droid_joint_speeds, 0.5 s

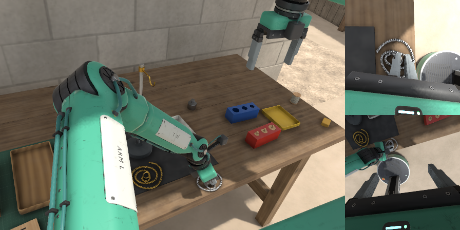R joints 131 48 -108 102 118 -97 52, 536 -259 440, 0 0 -100, 0 -100 0, 110. L joints 98 -6 -135 85 -52 18 -33, 523 -174 21, -3 -50 -87, -100 8 -1, 9. Torso joints 678. Camera 68 241 742, 69 -36 -62, -39 -92 10

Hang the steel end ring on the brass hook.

[0.00, 0.00, 0.00, 0.00, 0.00, 0.00, 0.00, 0.00, -0.03, 0.01, 0.04, -0.06, 0.01, 0.06, -0.04, 0.73, 0.000]
